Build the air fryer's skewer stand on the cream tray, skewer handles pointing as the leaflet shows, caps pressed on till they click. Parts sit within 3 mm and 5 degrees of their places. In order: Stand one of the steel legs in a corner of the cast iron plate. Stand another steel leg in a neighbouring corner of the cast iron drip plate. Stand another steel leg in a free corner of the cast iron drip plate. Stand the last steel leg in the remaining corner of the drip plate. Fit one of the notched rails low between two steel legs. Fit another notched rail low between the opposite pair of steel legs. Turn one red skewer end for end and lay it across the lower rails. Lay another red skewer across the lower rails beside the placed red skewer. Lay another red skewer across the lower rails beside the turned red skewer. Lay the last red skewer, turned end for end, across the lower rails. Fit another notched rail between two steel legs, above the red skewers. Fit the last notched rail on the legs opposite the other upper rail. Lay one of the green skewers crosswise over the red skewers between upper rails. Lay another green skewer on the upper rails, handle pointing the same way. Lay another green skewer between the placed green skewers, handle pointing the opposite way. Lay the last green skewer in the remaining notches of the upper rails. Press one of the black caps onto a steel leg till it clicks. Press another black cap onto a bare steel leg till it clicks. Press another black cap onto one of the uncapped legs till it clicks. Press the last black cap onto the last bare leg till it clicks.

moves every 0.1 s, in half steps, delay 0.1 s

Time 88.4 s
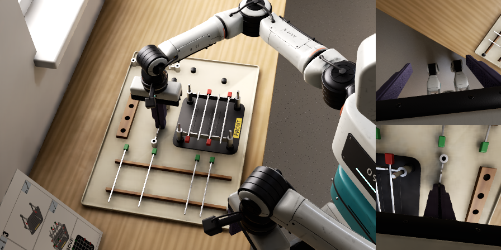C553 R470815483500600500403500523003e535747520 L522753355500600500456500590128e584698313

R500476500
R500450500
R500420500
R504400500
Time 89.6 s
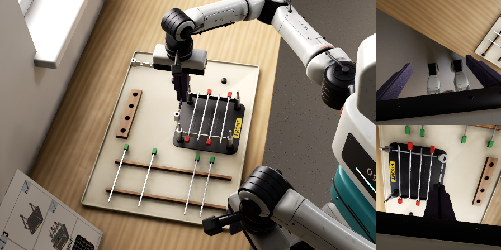C553 R487791487500600501402500520003e547743527 L522754355500600500456500590128e584699313

R500512500
hold
R500500500
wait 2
R500504500
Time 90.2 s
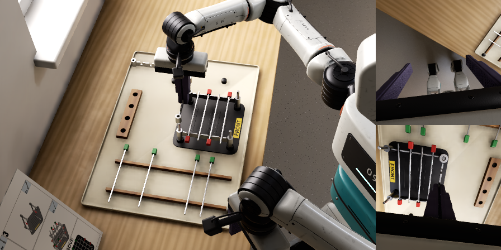C553 R487792487500600501402500520003e547743527 L522753355500600500456500590128e584698313

R500510500498500500500
R500512500
R500510502
R500510500
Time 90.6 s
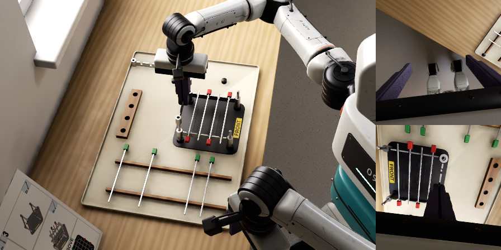C553 R487794487500600500402500520003e548743527 L522753355500600500456500590128e584698313

R500510500
R500510500
R500508500
R500504500
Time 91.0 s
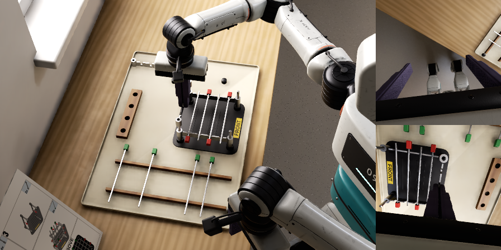C553 R487796487500600500402500520003e548743528 L522753355500600500456500590128e584698313

hold
hold
R500514500
R500526500
